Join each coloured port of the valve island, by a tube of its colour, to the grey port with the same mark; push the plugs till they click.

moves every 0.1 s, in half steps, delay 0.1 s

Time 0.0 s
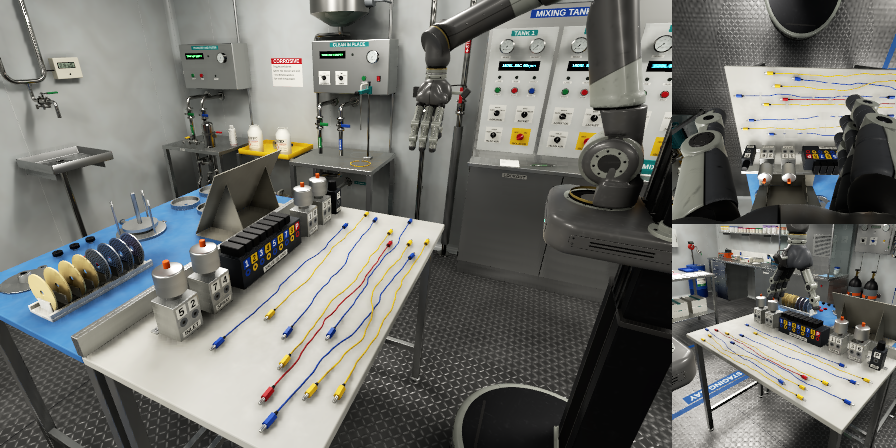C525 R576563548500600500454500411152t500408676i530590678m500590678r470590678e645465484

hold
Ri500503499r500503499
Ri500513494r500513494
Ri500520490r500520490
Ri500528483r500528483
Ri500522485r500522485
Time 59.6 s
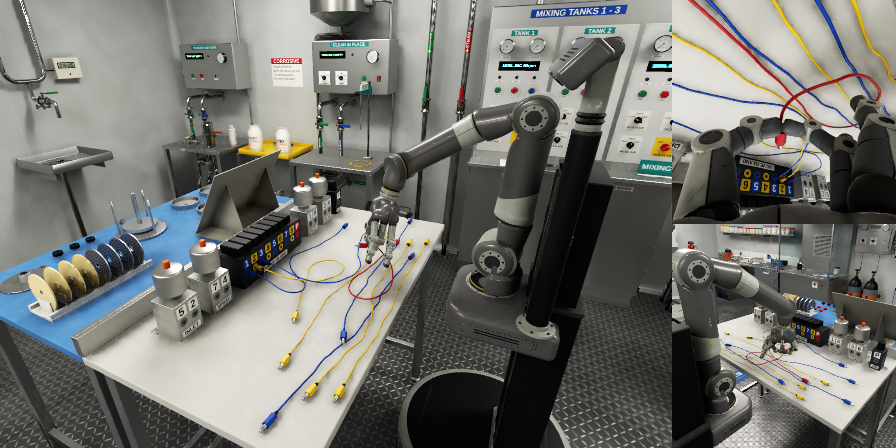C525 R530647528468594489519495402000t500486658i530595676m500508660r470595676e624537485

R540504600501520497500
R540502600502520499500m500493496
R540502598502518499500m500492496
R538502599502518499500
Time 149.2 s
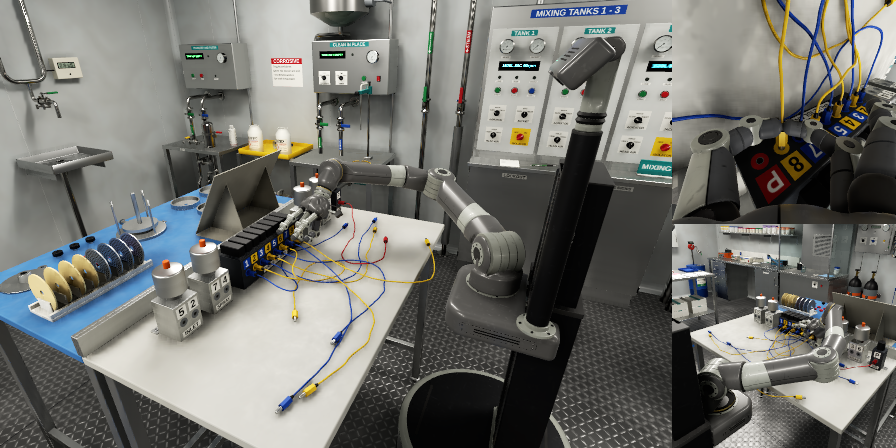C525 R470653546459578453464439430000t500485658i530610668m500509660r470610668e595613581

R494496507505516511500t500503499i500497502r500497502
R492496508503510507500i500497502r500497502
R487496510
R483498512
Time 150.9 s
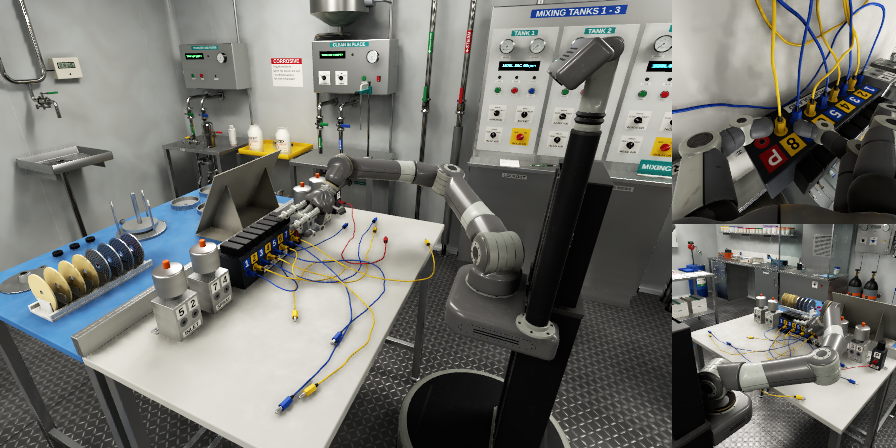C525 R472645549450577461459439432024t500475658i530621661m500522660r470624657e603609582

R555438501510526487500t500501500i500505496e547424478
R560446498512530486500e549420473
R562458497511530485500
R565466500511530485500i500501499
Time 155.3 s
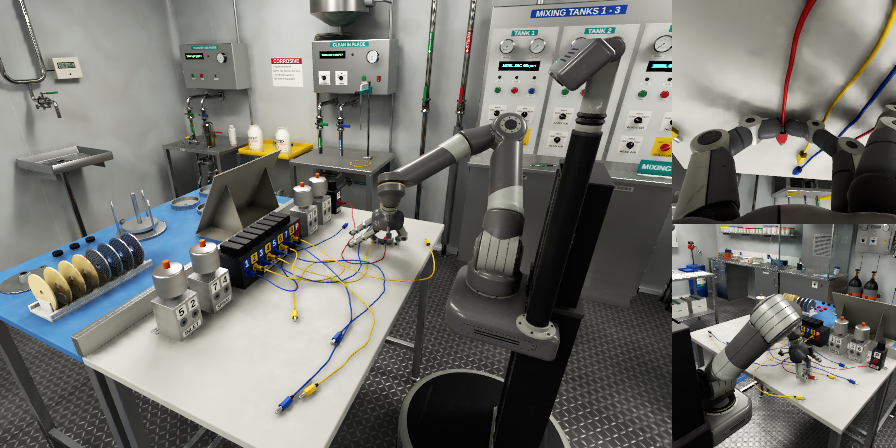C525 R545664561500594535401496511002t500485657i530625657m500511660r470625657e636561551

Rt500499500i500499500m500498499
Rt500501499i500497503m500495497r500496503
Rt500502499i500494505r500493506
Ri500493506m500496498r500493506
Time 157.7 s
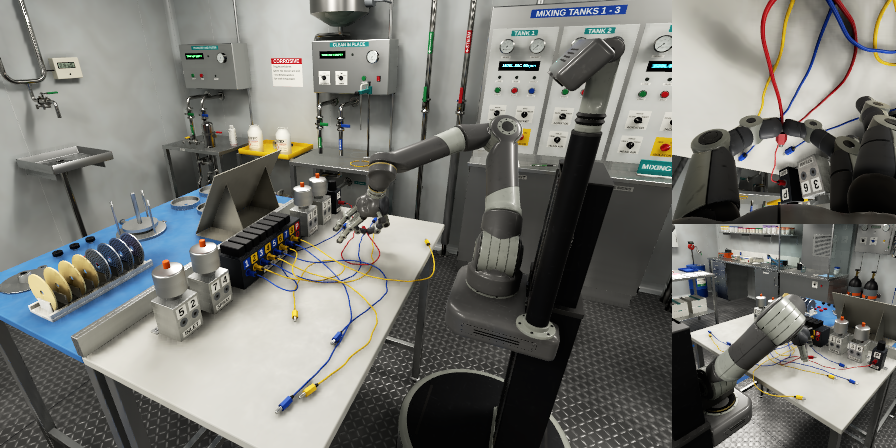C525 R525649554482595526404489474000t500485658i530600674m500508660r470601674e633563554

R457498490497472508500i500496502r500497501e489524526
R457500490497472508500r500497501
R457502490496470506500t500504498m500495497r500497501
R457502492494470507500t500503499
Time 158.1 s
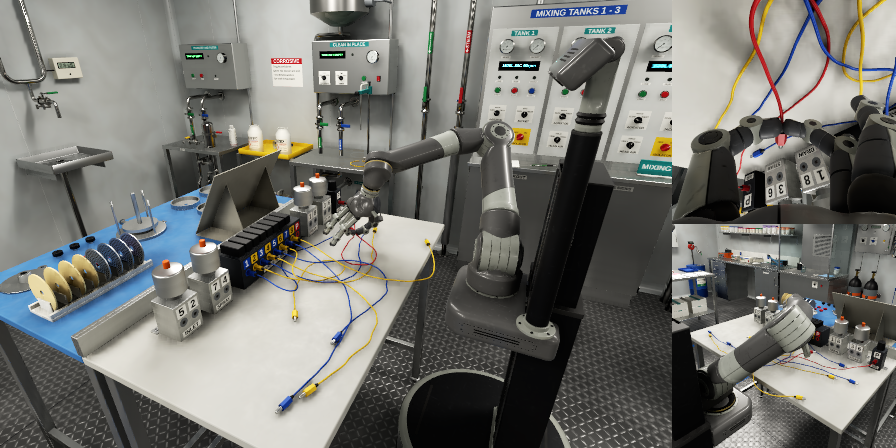C525 R515649552473595518413484453000t500485658i530595676m500508660r470597675e630568560

R455502491494472507500t500504498i500502499r500501500
R456504493496472506500i500501500m500494497r500501500
R456504493496470506500r500499500
R456504495494470507500t500503498i500502499m500495497r500501499
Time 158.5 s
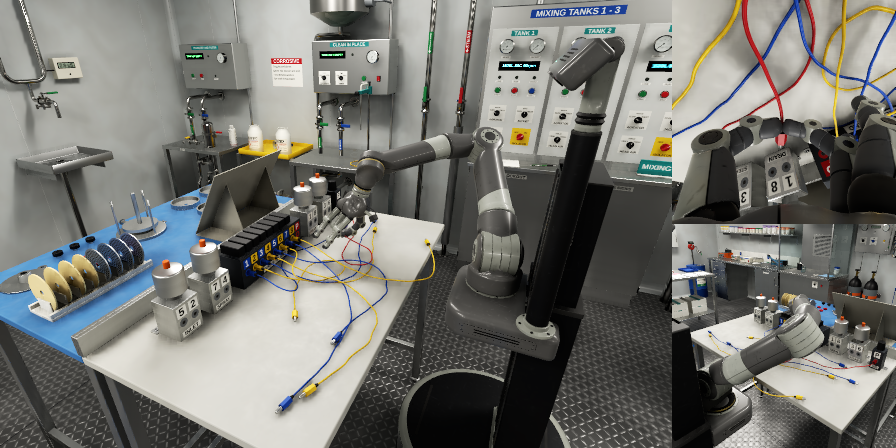C525 R505650550466594507427478435000t500485658i530596675m500508660r470597675e625574566

R455506497494472507500t500504498e474542531
R454506498497472508500i500500499m500494497r500501500e471542528
R454506498497472508500t500505497i500498501m500493496r500499501
R452506501496472506500t500504498r500498501
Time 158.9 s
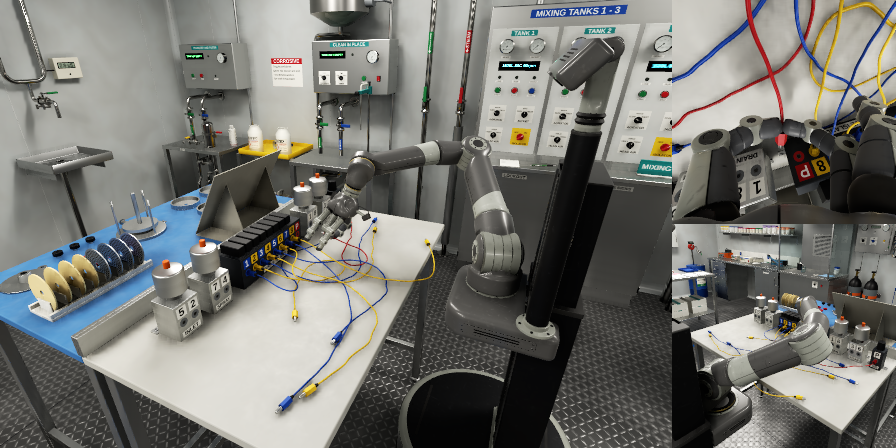C525 R495651549461592496444473422000t500485658i530597675m500508660r470598675e619583572

R447508508495478504500r500498501
R446508512497486503500t500505497i500499501m500492495
R459506511499492503500t500505498m500493497r500499500
R475502508t500504498m500494497
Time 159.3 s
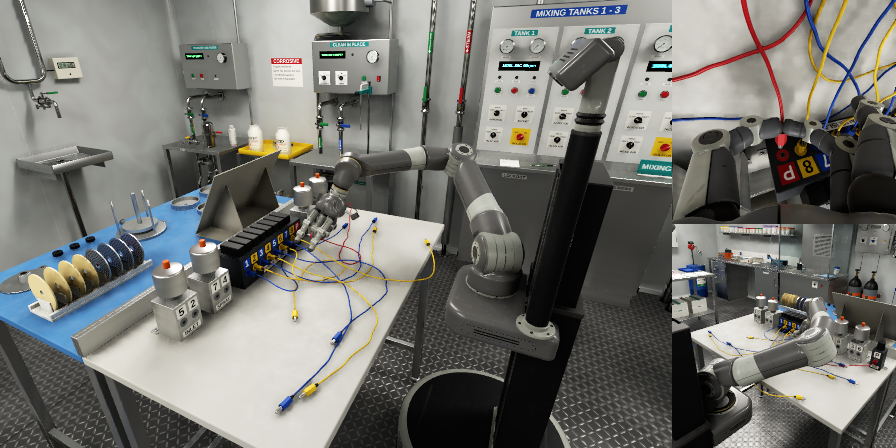C525 R483653550460591487457469415000t500486658i530596676m500508660r470596676e609589575

R489498505m500495497
Rt500503499i500504498m500496498r500505498
Ri500507496r500508496
Ri500509495r500509496
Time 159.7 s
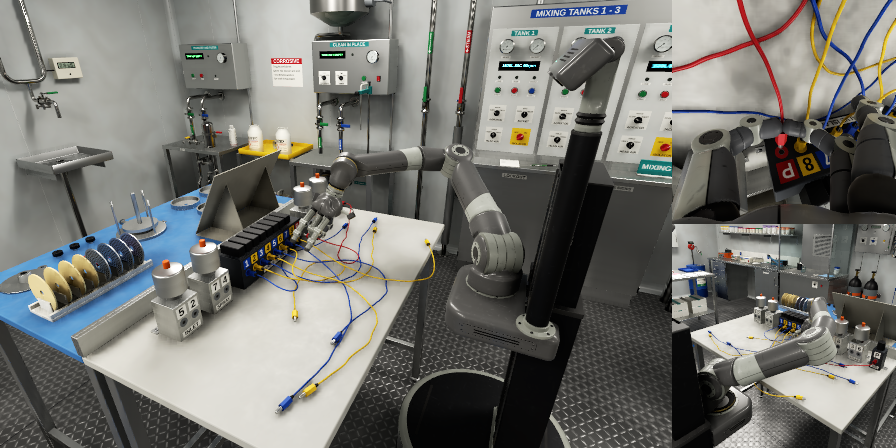C525 R481653551460591487458469415000t500486658i530597676m500508660r470597675e606590575

R500500500i500507496r500507496
R496500502497498499500
R493498503495496498500t500503498i500503498r500503498
R487498505490494496500
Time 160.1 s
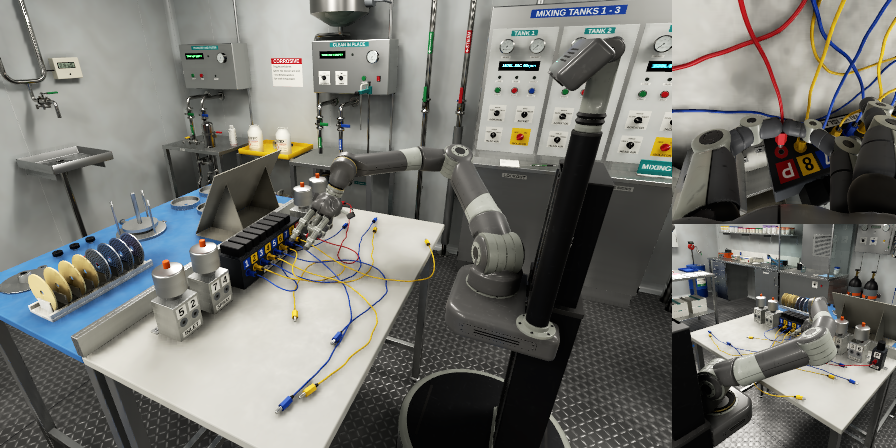C525 R480653551461591485459468415000t500486658i530605671m500508661r470605671e606591575

R483498507486492493500
R482498510489494494500e472522505
R482498508
R486500508
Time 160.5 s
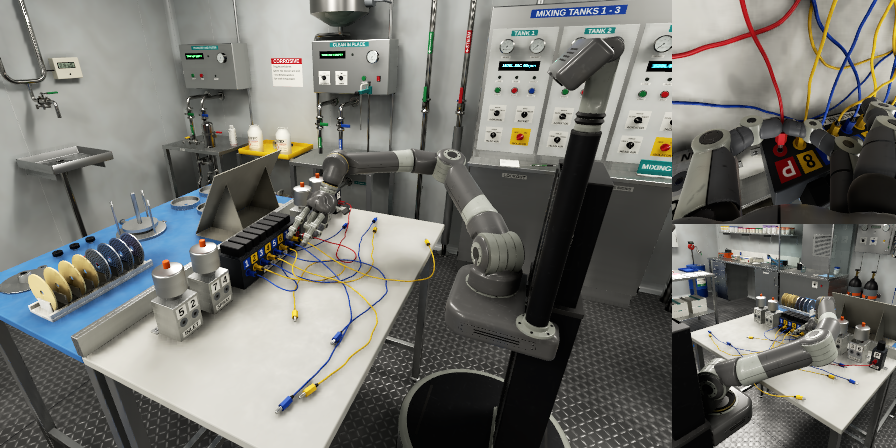C525 R477652553465591476461463416000t500486658i530606670m500508661r470606670e600595576

R489500505
R489500505
R488498507
hold
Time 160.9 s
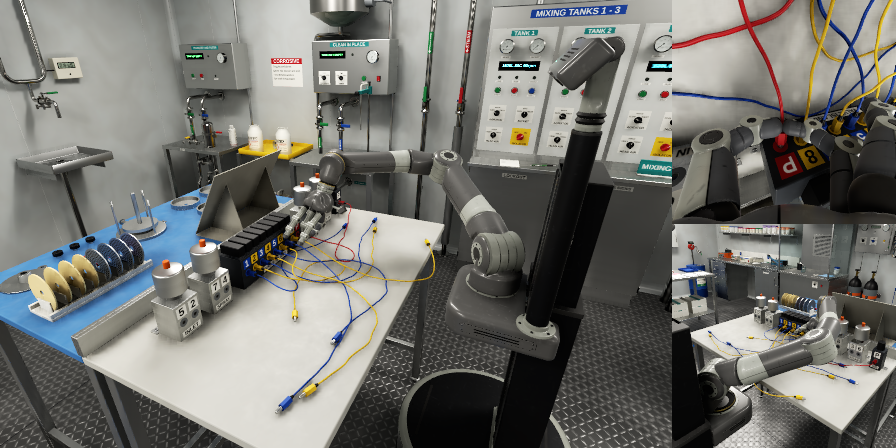C525 R474652554465591476461463416000t500486658i530606670m500508661r470606670e597595576

Rm500495497
Rt500504498i500498502m500494497r500498502
R496500502i500494503m500493496r500494503
R496500502498500501500t500505497i500492504m500492496r500492504
R497500503493500505500t500506497i500493504m500491495
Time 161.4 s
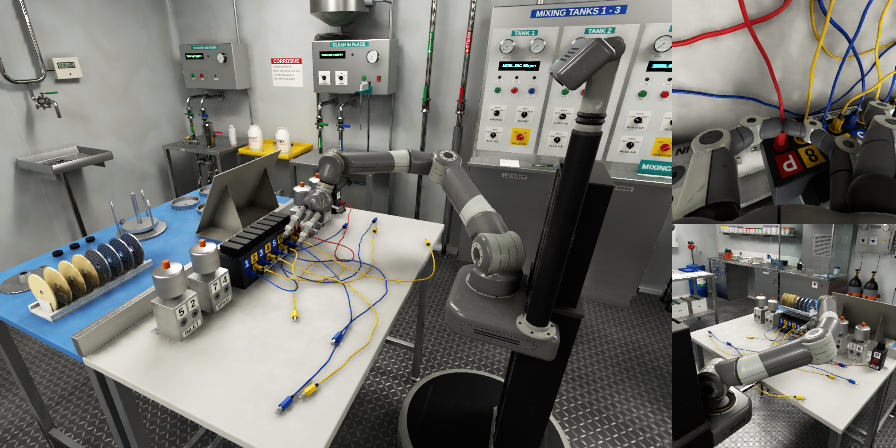C525 R474652554465591476461463416000t500486658i530605671m500508660r470605672e596595576

R497500503487500510500i500495503r500495503
R497500503483500512500i500496502r500496502
R497500503483500512500
R499500503482500510500
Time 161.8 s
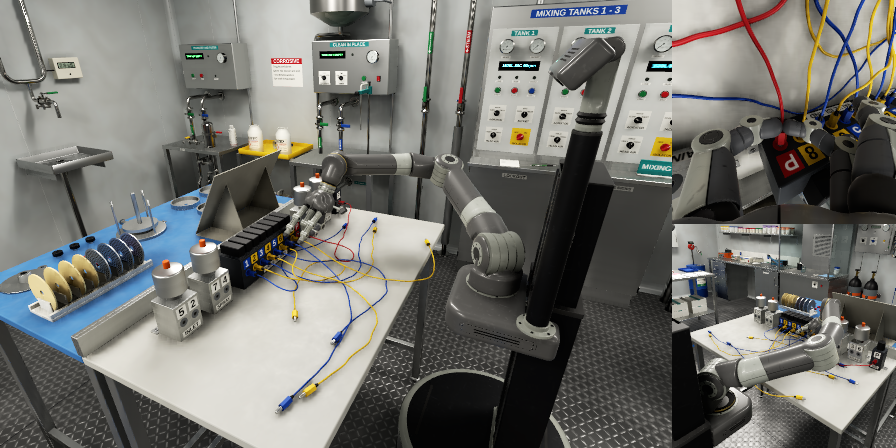C525 R474652554460586468463454419000t500486658i530597675m500508660r470597675e599600578

R501500502482500510500
R499500503482500510500t500505497i500499500m500492496r500499500e513548516
R501500502482500508500m500492495
R501502502482500508500m500492496
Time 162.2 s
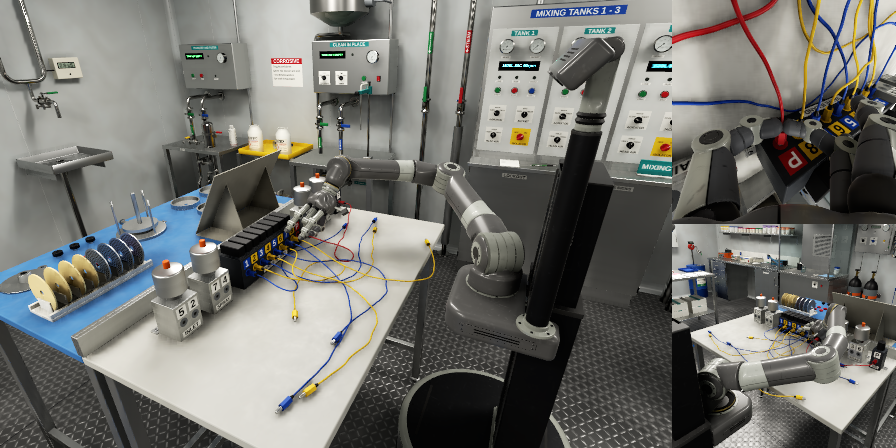C525 R474652555455578458467441426000t500486659i530595676m500508661r470595676e603609582

R500500500482500510500m500493496
R501500502482500510500t500503498i500503499m500495497r500503499
R501500502482500510500i500507497r500507497
R498500501489504505500i500509496r500509496
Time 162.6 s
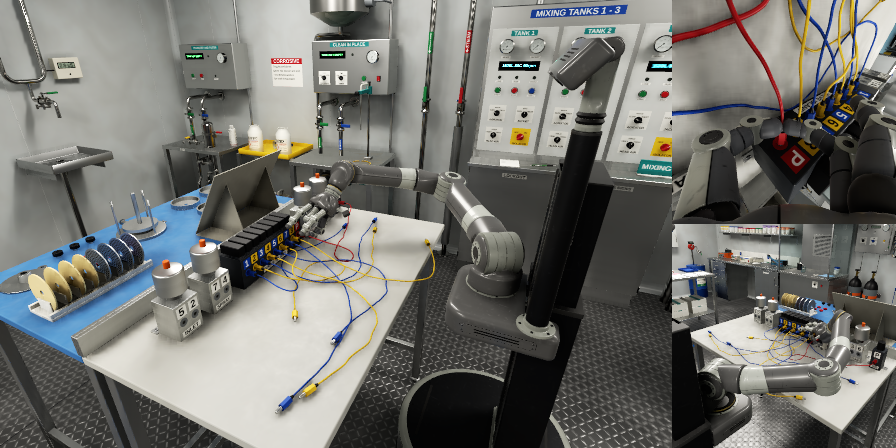C525 R474652555450569448471429435000t500486658i530595676m500508661r470595676e606619584

R494500502496508502500i500508496r500508496
R494500502500510500500i500506497
R493500505500508500500t500504498i500502499m500494497r500502499
R488500507500506500500i500498501r500498501
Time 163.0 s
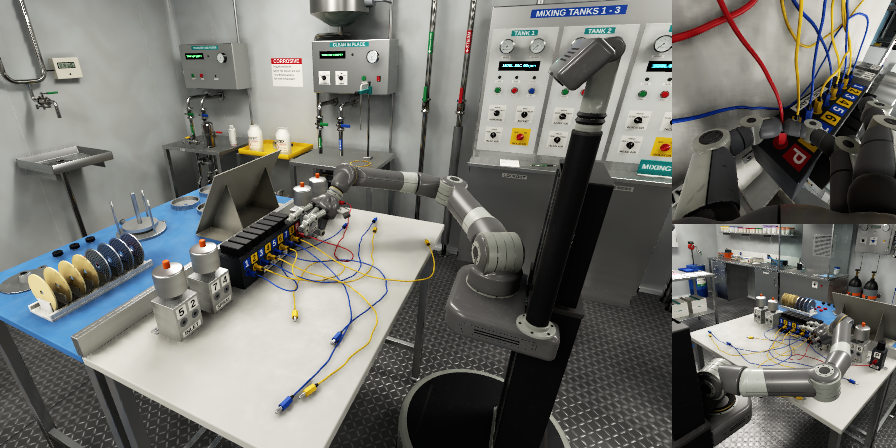C525 R473652555446565447470426441000t500485658i530604672m500508661r470604672e608622585

R484502509t500505497i500494503m500492496r500494503
R482500510i500493503m500492495r500493504
R479500513t500506497i500494503m500491495r500494503
Ri500495502r500495502
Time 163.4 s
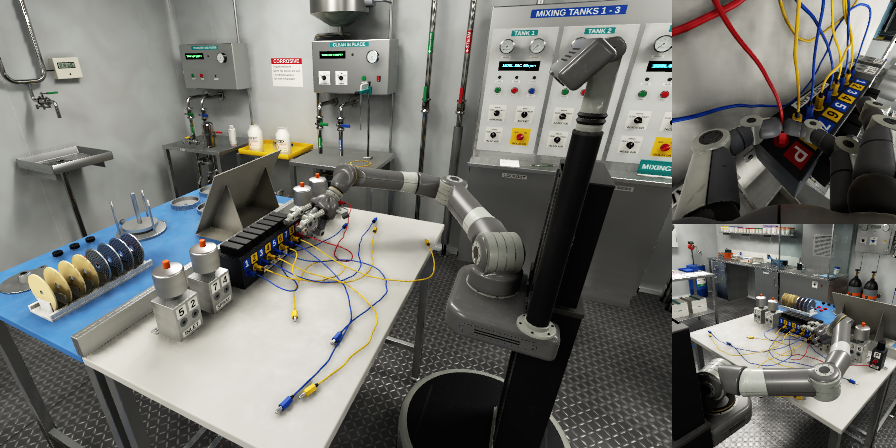C525 R472652555445565448468425442000t500485658i530600674m500508661r470600674e607621585

hold
Ri500498501r500498501
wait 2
R492500506t500502498i500507497m500497497r500507496
R496500502t500495499i500517491m500507498r500517491
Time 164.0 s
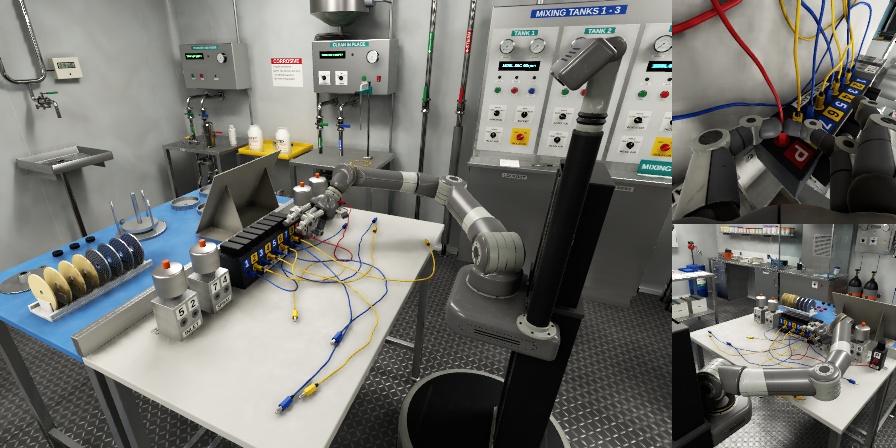C525 R471652555445565447468425442000t500485658i530595676m500508661r470595676e607621585

R498500501t500491500i500522487m500513500r500523487
R501498502t500490501i500519487m500515501r500520487
R507490506t500490501i500514489m500509501r500514489e504500500
R517480510502500499500t500494500r500508493e509494501
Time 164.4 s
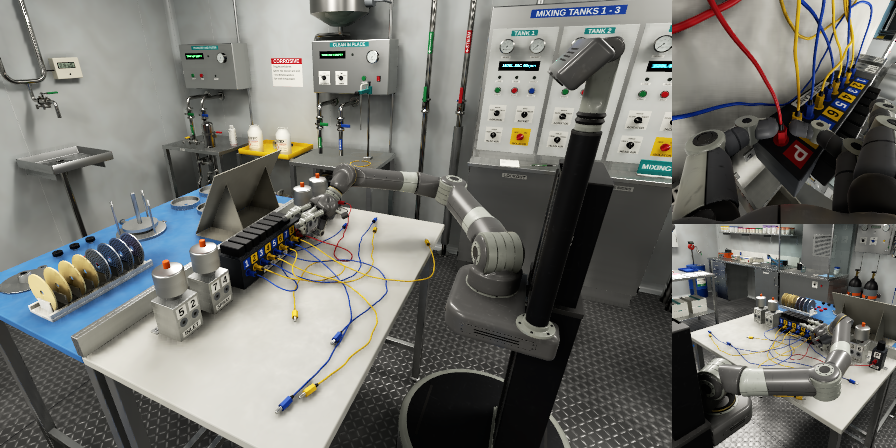C525 R471652555444565448468425442016t500479658i530616664m500519660r470617664e607621585

R532462515509500496500t500498500
R544448516519498494500t500501500i500502498
R553444523527498491500
R559452531532500489500
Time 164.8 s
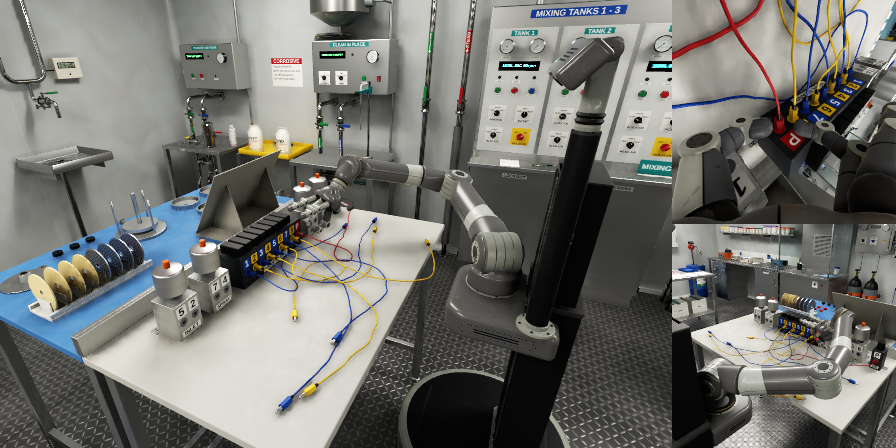C525 R478644559446570453467431436025t500474658i530624657m500522660r470624657e612614584

R562468543534500488500
R561486550535500485500e535434474
R556502559535500485500
R552514561536500487500
